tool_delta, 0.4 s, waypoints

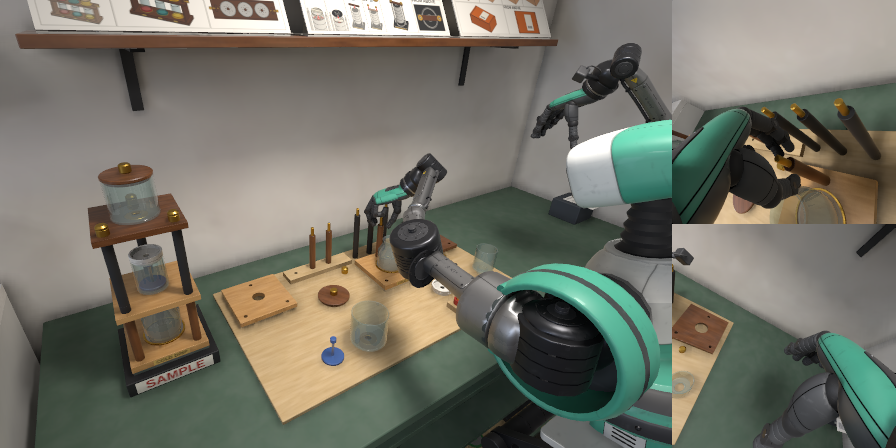R 572 246 974, 1 100 0, -37 0 93, 96, tips 15 -12 123, 21 106 124, 4 106 125, -13 107 122, -28 104 102. L 147 509 991, -8 100 0, 94 8 -32, 26, tips 15 -26 124, 24 -68 125, 6 -68 125, -10 -40 63, -22 -40 58. Base. Camera 660, 1 46 89, 100 -2 0

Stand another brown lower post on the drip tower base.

R500500500t500500500 L485471446500501512504t500502500i500498500m500498500r500500502l501501502 B500500500
